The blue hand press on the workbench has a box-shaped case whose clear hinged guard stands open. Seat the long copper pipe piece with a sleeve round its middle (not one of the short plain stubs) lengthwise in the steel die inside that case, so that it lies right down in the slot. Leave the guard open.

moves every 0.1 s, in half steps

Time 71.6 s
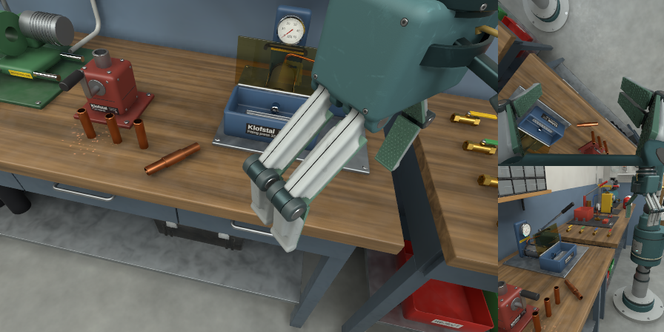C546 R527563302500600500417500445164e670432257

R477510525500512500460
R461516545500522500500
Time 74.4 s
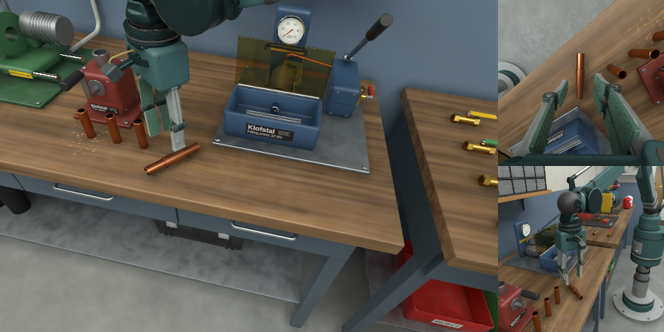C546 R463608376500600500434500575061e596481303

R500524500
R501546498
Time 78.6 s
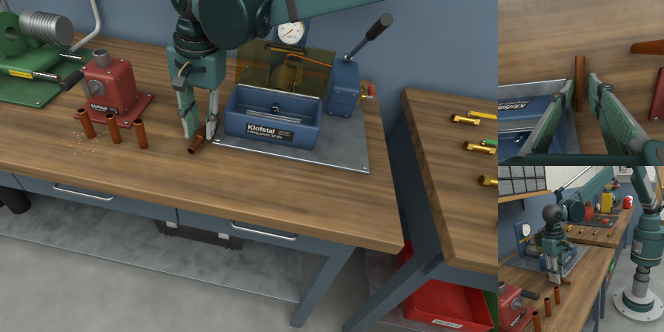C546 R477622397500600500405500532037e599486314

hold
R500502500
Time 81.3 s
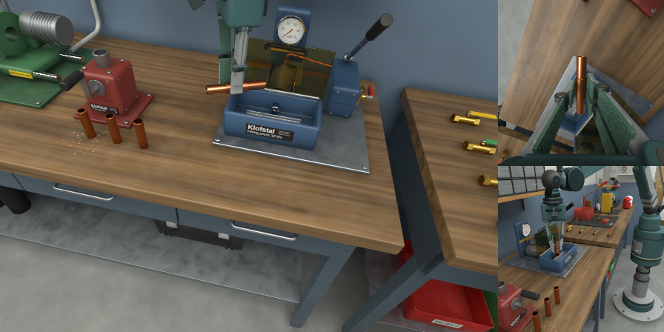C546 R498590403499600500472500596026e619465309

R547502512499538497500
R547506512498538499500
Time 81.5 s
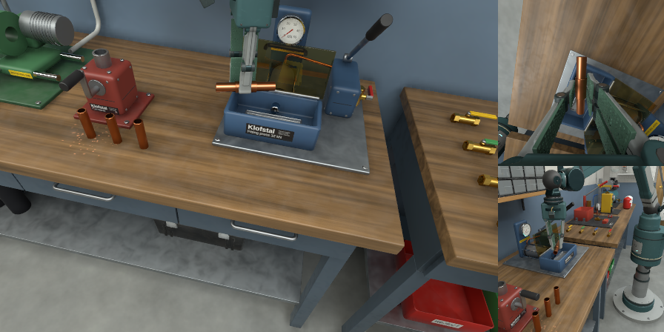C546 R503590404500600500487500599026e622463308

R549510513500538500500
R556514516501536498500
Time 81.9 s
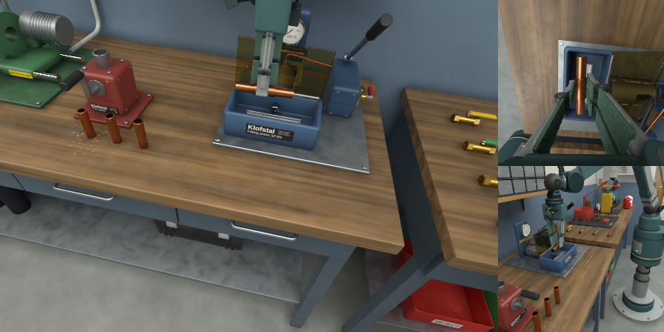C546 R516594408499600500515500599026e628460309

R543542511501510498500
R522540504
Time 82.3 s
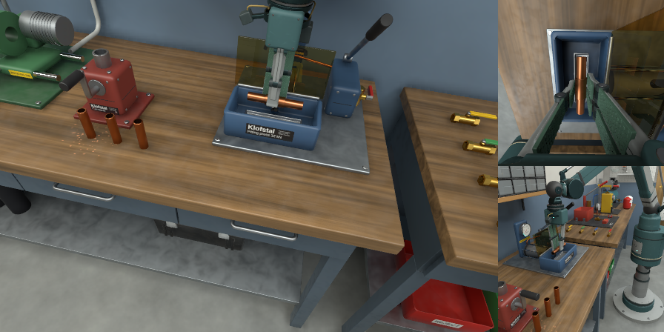C546 R522602409499600501520500598026e628460310

hold
hold
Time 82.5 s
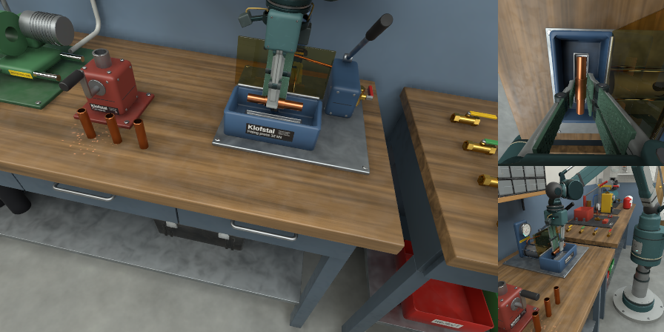C546 R521603409500600500520500598026e628461311

hold
R501520498
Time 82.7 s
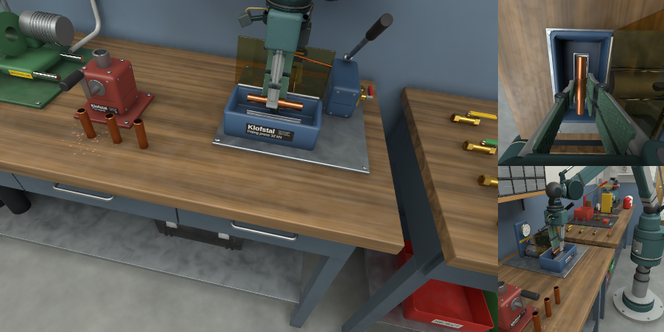C546 R522603409500600500519500598026e628461311

R501540498
R501546498
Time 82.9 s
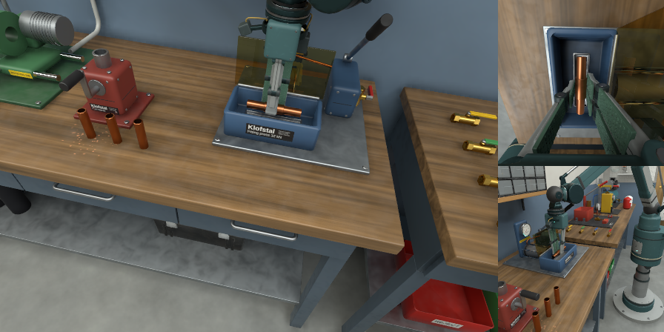C546 R522608409500600501519499598026e627462312

R501540498
R500532500
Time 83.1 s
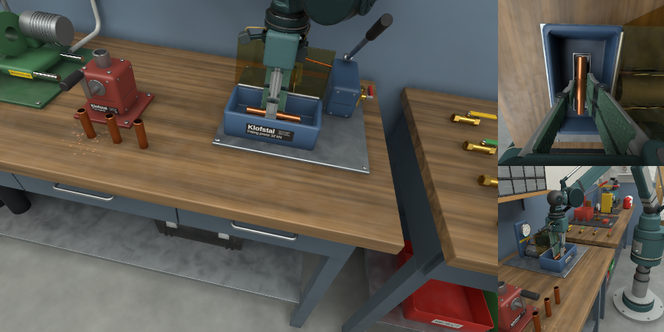C546 R522613409500600501519499598026e626463313

R500518500
R500508500
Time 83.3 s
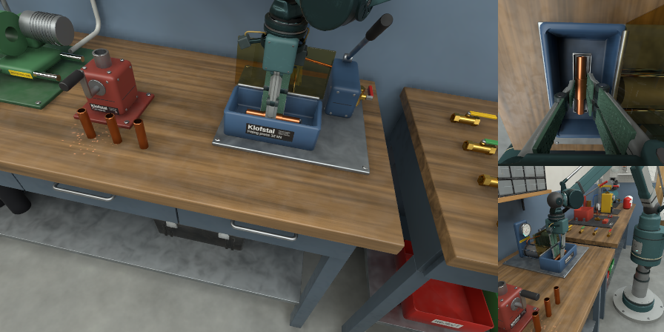C546 R522614409500600500519500598026e625464314

R500502500
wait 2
R500502500500500500510
R500502500500500500509
hold
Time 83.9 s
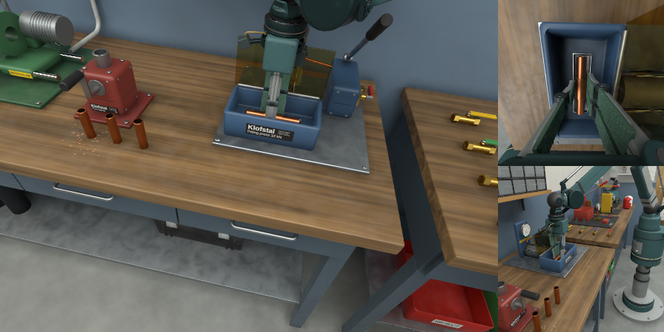C546 R522614409500600500519500598026e625464314

hold
hold
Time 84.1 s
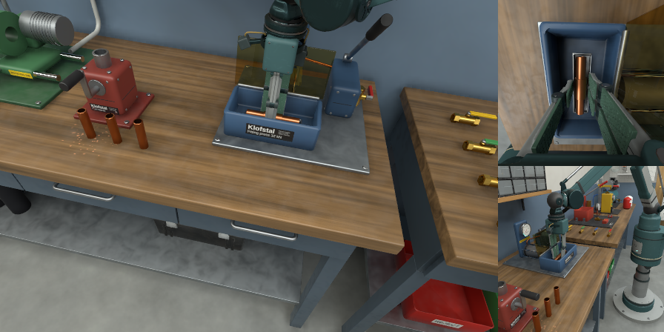C546 R522615409500600500519500598035e625464314

R500500500500500500497
hold
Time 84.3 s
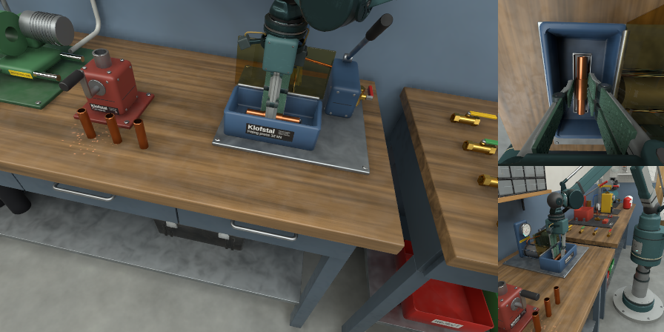C546 R522615409500600500519500598032e625464314

hold
R500490500
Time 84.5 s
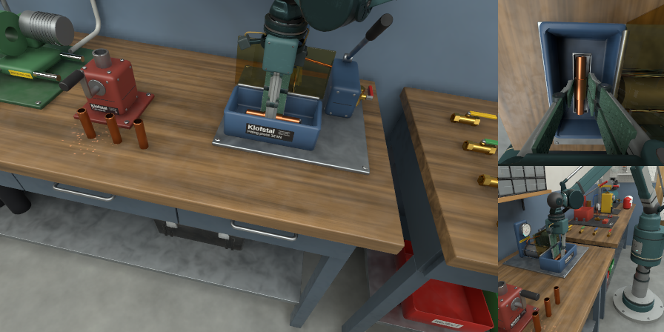C546 R522614409500600500519500598032e625464314

R500474500
R499450497
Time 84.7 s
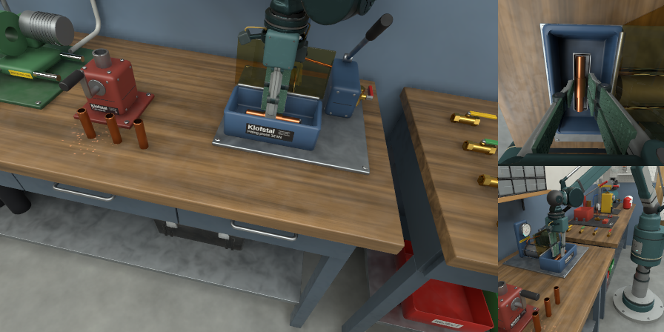C546 R522611409500600500519500598032e625464313

R499422493500500500503
R499402487500500500540
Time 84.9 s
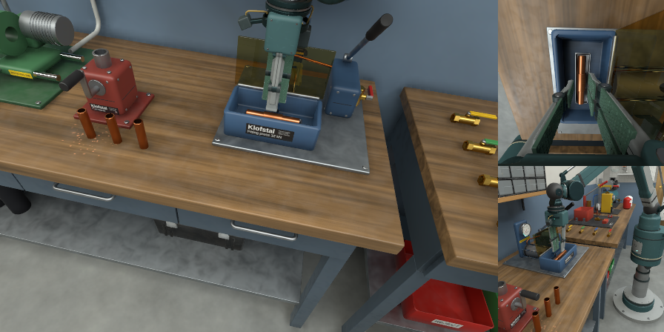C546 R521601408500600500519500598032e628461311

R496396479500500500540
R494400467500500500540
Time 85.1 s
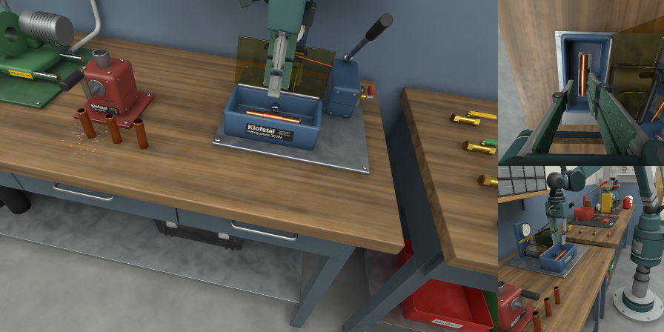C546 R521589405500600500519500598038e631457307

R492408456500500500540
R491426458499500502529
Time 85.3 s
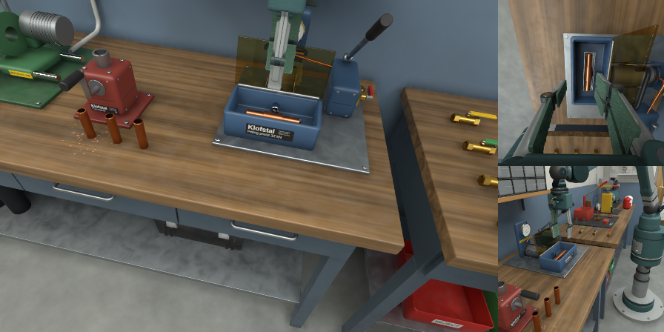C546 R520580400500600500519500598073e634453302

R494452467
R496474479
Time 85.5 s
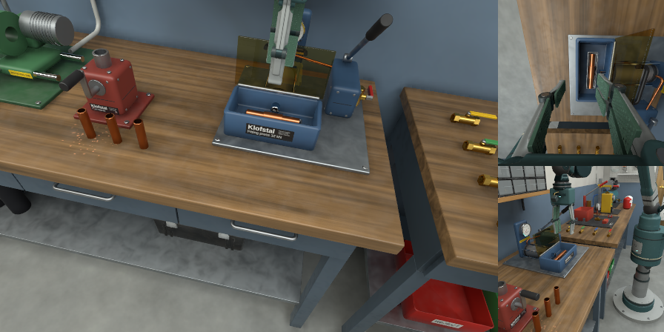C546 R520575397500600500520500598072e636451299

hold
hold
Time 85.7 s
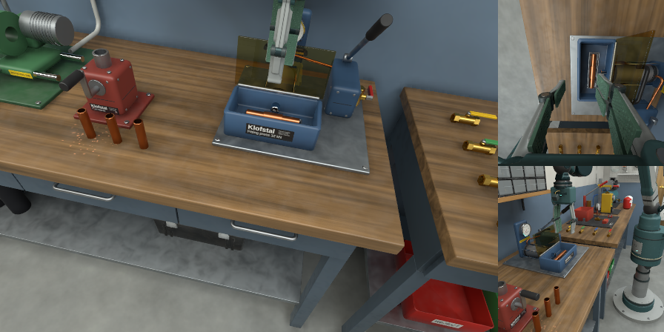C546 R519574397500600500520500598072e637451298

hold
hold
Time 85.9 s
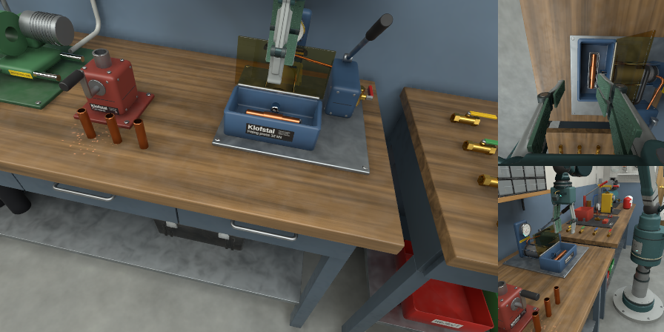C546 R519575396500600500519500598075e636451298

R500500500
hold
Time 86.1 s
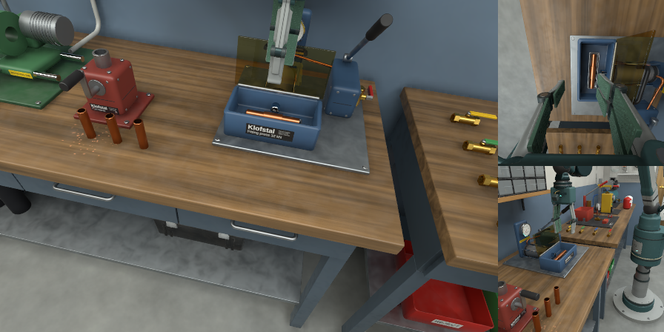C546 R519575396500600500520500598075e637451298

hold
hold
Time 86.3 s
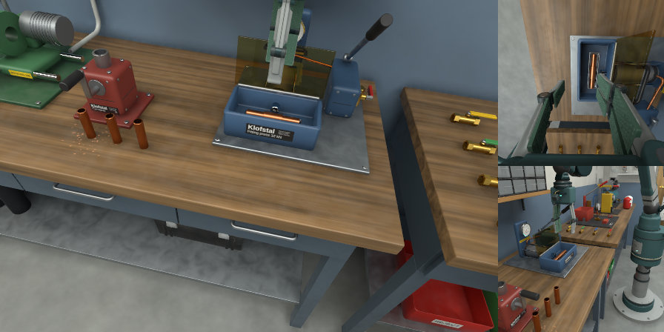C546 R519575396500600500520500598075e637451298

hold
hold
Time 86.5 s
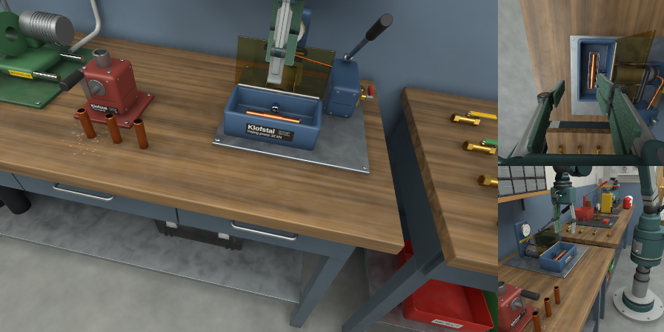C546 R519575396500600500520500598075e637451298

done
